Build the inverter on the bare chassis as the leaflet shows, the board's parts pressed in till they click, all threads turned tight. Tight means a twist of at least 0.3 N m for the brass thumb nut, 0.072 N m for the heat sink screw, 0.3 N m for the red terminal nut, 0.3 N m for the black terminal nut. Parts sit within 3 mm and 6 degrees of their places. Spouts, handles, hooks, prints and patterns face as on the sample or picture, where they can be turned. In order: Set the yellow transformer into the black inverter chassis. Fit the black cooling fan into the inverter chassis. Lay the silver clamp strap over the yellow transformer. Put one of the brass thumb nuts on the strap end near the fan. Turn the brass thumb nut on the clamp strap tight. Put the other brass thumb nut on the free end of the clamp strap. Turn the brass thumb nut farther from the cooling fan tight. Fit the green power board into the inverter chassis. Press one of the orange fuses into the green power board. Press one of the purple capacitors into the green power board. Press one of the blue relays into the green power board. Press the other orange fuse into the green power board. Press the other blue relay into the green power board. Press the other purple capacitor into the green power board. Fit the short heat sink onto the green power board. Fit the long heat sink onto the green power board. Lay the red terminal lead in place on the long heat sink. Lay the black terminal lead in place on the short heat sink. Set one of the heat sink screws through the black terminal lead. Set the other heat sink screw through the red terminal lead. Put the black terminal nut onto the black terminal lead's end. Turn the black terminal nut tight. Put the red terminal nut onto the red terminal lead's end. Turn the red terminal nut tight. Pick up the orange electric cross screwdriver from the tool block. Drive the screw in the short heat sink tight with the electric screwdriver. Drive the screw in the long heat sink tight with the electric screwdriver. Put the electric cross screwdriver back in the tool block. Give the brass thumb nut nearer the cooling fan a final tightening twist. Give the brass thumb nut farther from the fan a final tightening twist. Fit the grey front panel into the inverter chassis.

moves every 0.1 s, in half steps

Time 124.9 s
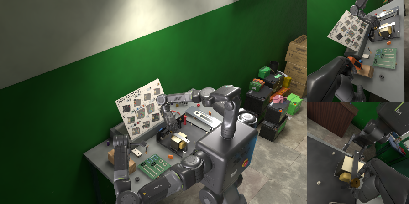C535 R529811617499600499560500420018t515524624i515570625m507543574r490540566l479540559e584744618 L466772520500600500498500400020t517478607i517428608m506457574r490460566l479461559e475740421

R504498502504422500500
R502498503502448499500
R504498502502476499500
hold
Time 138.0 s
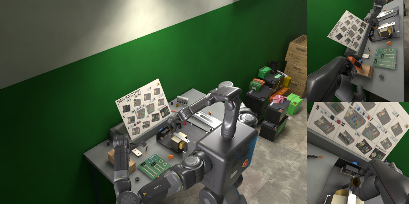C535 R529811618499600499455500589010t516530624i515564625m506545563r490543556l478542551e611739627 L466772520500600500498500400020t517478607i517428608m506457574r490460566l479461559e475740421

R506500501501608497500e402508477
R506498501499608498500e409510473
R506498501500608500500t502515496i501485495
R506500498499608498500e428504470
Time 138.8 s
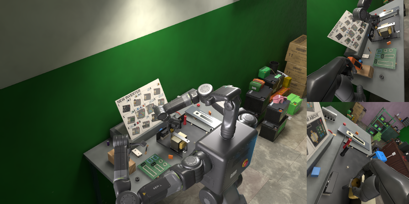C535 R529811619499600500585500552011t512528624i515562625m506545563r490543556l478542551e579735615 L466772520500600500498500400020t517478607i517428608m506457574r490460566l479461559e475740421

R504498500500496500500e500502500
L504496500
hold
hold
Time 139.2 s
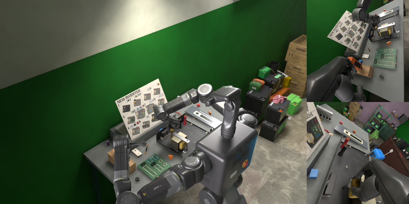C535 R529811618500600501588500547011t513528624i515562625m506545563r490543556l478542551e579736615 L466772520500600500498500400020t517478607i517428608m506457574r490460566l479461559e475741422

hold
R501498502t505515496i502488496
R501498502500496500500t502507499i501494499
R501498502500488500500t500499500i499500500
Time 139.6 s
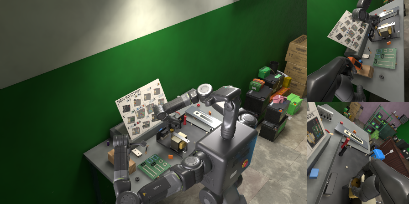C535 R529811618500600500588500548011t513528624i516563625m506545563r490543556l478542551e579736614 L466772520500600500498500400020t517478607i517428608m506457574r490460566l479461559e475741422

R501498502498476501500i500501500
R501498502498444501500t500498500i500501500
R501498502500412500500t500498500i500502500e531468516
R503498501501396502500t500496500i500503500
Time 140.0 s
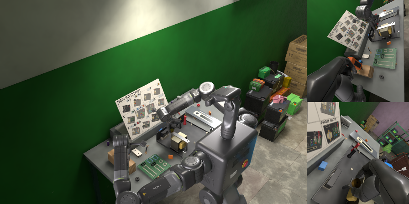C535 R529811619500600499569501572014t513526624i515565626m506545563r490543556l478542551e583732617 L466772520500600500498500400020t517478607i517428608m506457574r490460566l479461559e475741422

R503498501501392502500t500496500i500503500
R504500500500392500500e563470524
R504498500500396500500t501500500i500502500m500499504r500500503l500499503
R503496498500418500500t502502500m500498507r500499504
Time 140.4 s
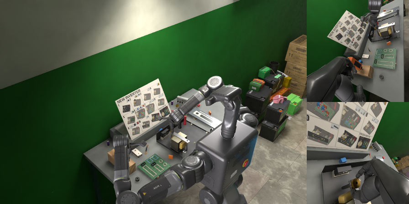C535 R529811619500600500496500600020t513522624i515568626m506545563r490543556l478542551e596726622 L466772520500600500498500400020t517478607i517428608m506457574r490460566l479461559e475740422

R502498499501440502500m500499509r500498507l501498506e549490514
R501498502501468502500m500500505l500499503
R503498501m500501504r500500503
Rm500500502r500500502l500500502
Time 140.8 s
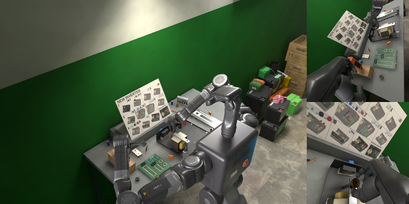C535 R529811619500600500459499591018t515524624i515570626m506543572r490541563l478540556e603724624 L466772520500600500498500400020t517478607i517428608m506457574r490460566l479461559e475740422

R503498501498500501500m500500502r500500502
Rr500500502
Rr500500502l501500502
Rm500500501
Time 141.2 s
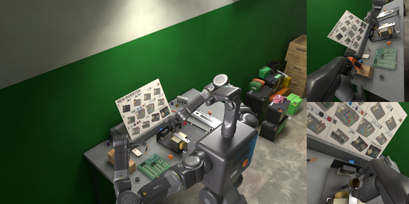C535 R529811619499600500459500591018t515524624i515570626m506543574r490541566l479540559e603724624 L466772520500600500498500400020t517478607i517428608m506457574r490460566l479461559e475740422

hold
R502500499
hold
R502500499
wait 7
Rt500505500i500493499
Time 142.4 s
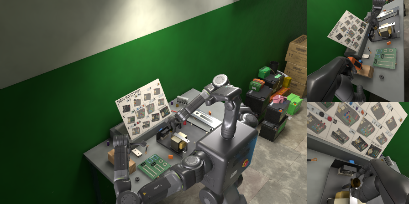C535 R529811618499600500459500591017t515524624i515570626m506543574r490541566l479540559e603724624 L466772520500600500498500400020t517478607i517428608m506457574r490460566l479461559e475740422

hold
Rt500505500i500494500
Rt500501500i500499500
Rt502518494i503483494m500501498r500500498l500500499
Rt504534486i506467485m500500497r500500497l500500497
Rt506545477i508459476m500500497
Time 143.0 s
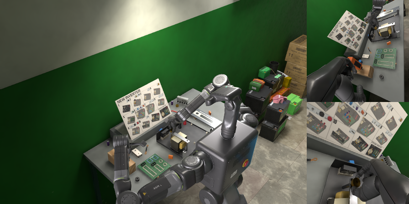C535 R529811618499600500459500591011t515528624i516563625m506544573r490541565l479540559e603724624 L466772520500600500498500400020t517478607i517428608m506457574r490460566l479461559e475740422

Rt507543478m500500497r500500497l501500498
Rt507544477i508459476m500500497r500500497l501501498
Rm500500497l501501498
Rt508543477m500500497r500500497l500500498
Rm500500497l500500498
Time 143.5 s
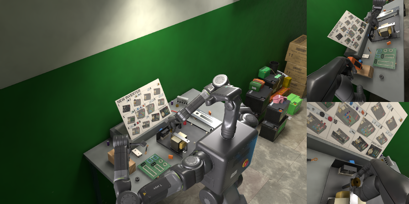C535 R529811618499600500459500591009t513530624i516563625m507544568r490541561l479540555e603724624 L466772520500600500498500400020t517478607i517428608m506457574r490460566l479461559e475740422

hold
R504498502500514500500m500500497r500501497l500501498
R502498503500538500500
R502498503499554498500e454508487
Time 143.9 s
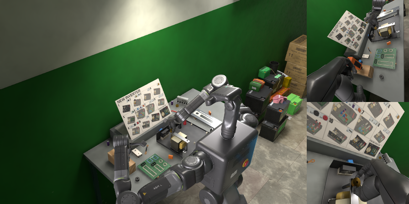C535 R529811618499600500470500595009t511530624i516563625m507544564r490541558l479541552e600725623 L466772520500600500498500400020t517478607i517428608m506457574r490460566l479461559e475740422

R504498502499560498500t511543477m500501498r499501499l500501499
R505498504500548500500
R507498503t516543477m500501499r500501499
R507496503500508500500
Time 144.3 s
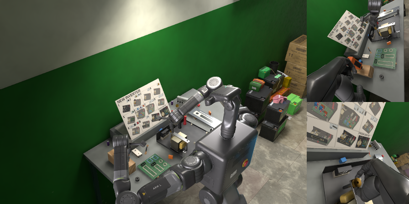C535 R528811618499600500501500600008t507530623i517563625m507545563r490542557l478542551e594727621 L466772520500600500498500400020t517478607i517428608m506457574r490460566l479461559e475740422

hold
Rt518543477r500501499
R507498503502510499500
R507498503502524499500
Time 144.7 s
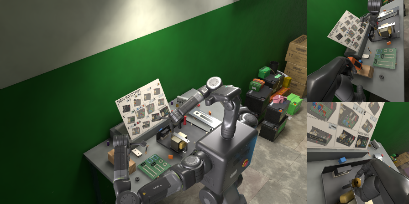C535 R528811618499600500502500600009t508530623i517563625m507545563r490543556l478542551e593727621 L466772520500600500498500400020t517478607i517428608m506457574r490460566l479461559e475740422

R506498501499532498500t518544476e477502491
R506498501499536498500
R506498501500530500500
hold
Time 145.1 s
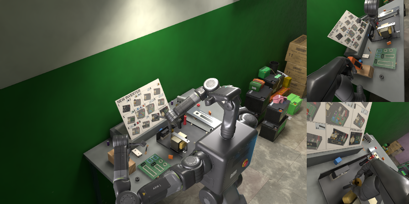C535 R528811618499600500522500597007t517531624i517562625m507545563r490543556l478542551e588728619 L466772520500600500498500400020t517478607i517428608m506457574r490460566l479461559e475740422

Rt509541477i508460476
Rt495518490i507466478
Rt493509496i507470481
hold
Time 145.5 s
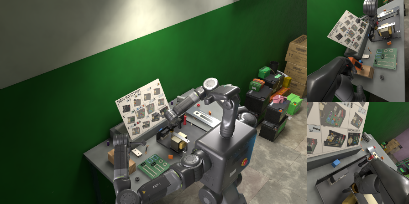C535 R528811621498600501527499596000t528561612i517549621m507545563r490543556l478542551e589728619 L466772521500600500498500400020t517478607i517428608m506457574r490460566l479461559e476740421

Rt493511494i507469479
R505496497500500500500
hold
Ri507470478
